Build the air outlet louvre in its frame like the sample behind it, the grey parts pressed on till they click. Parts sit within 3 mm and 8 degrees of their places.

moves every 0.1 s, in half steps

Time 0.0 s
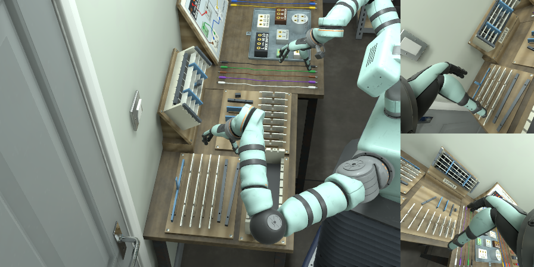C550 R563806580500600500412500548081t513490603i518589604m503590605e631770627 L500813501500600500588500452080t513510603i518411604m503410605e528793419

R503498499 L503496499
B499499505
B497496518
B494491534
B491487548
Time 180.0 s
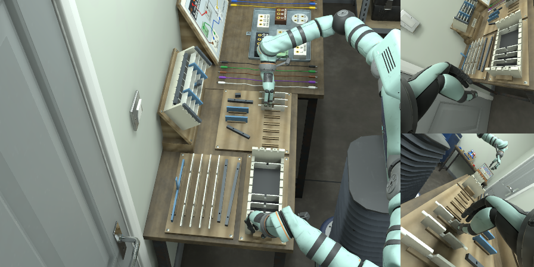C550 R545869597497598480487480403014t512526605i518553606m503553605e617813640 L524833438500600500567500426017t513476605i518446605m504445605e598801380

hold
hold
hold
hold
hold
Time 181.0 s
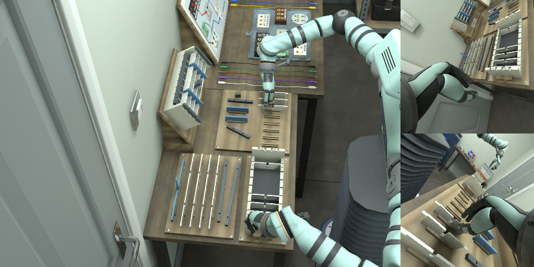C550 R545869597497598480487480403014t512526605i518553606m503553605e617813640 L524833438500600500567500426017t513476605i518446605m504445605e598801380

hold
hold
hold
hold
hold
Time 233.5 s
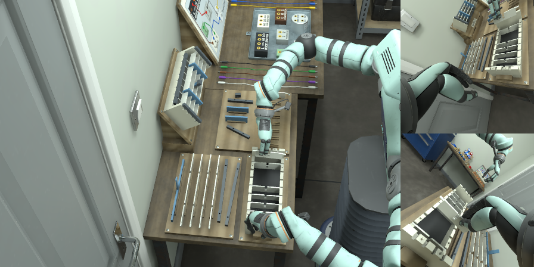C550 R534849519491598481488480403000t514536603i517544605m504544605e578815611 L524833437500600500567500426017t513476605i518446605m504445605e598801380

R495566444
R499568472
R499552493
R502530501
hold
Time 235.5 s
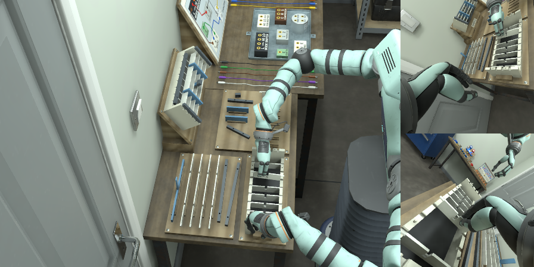C550 R532863511490598482488481403000t514536603i517544605m504544605e576824604 L524833438500600500567500426017t513476605i518446605m504445605e599801380

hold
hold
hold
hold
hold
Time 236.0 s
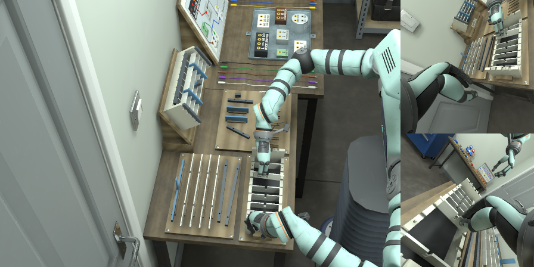C550 R532863511490598482488481403000t514536603i517544605m504544605e576824604 L524833438500600500567500426017t513476605i518446605m504445605e599801380

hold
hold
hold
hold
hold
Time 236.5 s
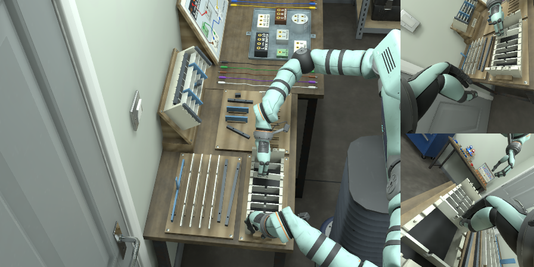C550 R532863511490598482488481403000t514536603i517544605m504544605e576824604 L524833438500600500567500426017t513476605i518446605m504445605e599801380

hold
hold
Rt506537474m501483489
hold
hold
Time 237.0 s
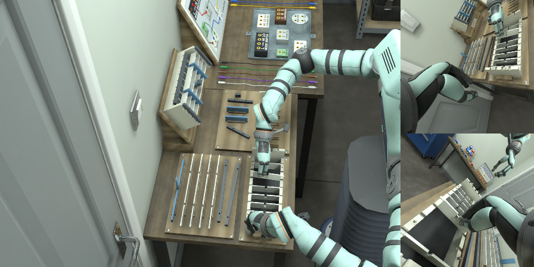C550 R532863511490598482488481403000t514536603i517544605m503544605e576824604 L524833438500600500567500426017t513476605i518446605m504445605e599801380

hold
hold
hold
Rm502484490
hold
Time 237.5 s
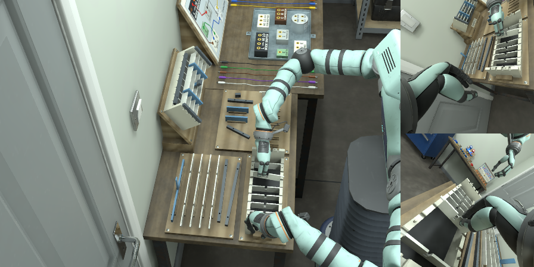C550 R532863511490598482488481403000t514535603i517544605m503544605e576824604 L524833438500600500567500426017t513476605i518446605m504445605e599801380

hold
hold
hold
hold
hold
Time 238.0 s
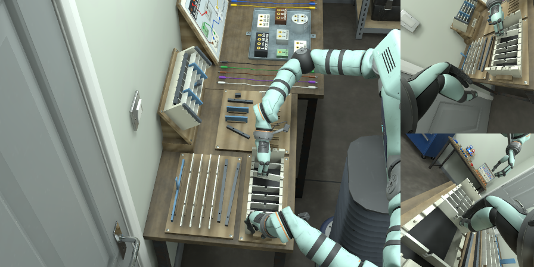C550 R532863511490598482488481403000t514535603i517544605m503543605e576824604 L524833438500600500567500426017t513476605i518446605m504445605e599801380

hold
hold
hold
hold
hold
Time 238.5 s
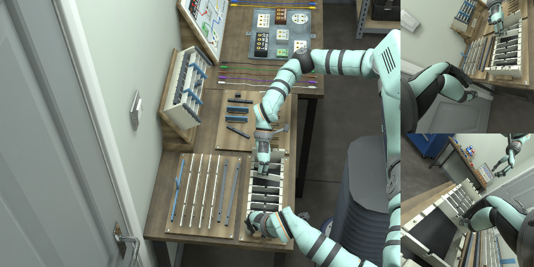C550 R532863511490598482488481403000t514535603i517544605m503543605e576824604 L524833438500600500567500426017t513476605i518446605m504445605e599801380

hold
hold
hold
Rt505537474i498473482
hold
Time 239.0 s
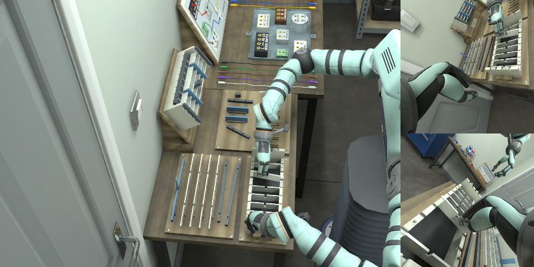C550 R532863511490598482488481403000t514535603i517544605m503543605e576824604 L524833438500600500567500426017t513476605i518446605m504445605e599801380

hold
hold
hold
hold
hold
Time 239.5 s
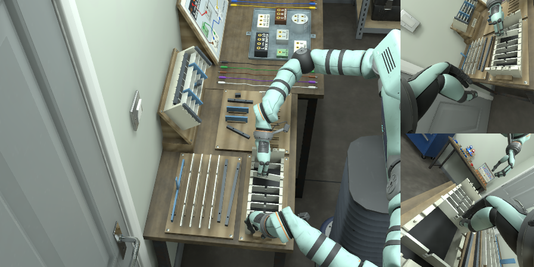C550 R532863511490598482488481403000t514535603i517544605m503543605e576824604 L524833438500600500567500426017t513476605i518446605m504445605e599801380

hold
hold
hold
hold
hold
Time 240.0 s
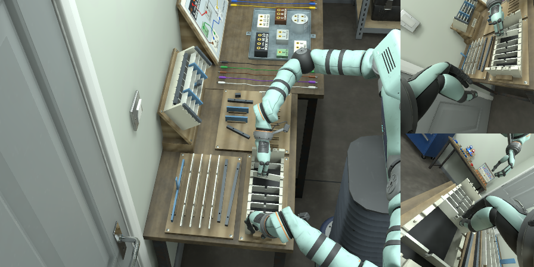C550 R532863511490598482488481403000t514535603i517544605m503543605e576824604 L524833438500600500567500426017t513476605i518446605m504445605e599801380

hold
hold
hold
Rt504537475
hold
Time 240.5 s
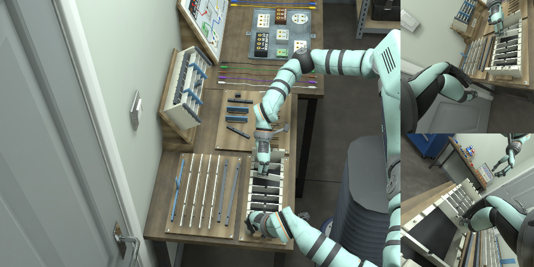C550 R532863511490598482488481403000t514535604i517544605m503543605e576824604 L524833438500600500567500426017t513476605i518446605m504445605e599801380

hold
hold
hold
hold
hold
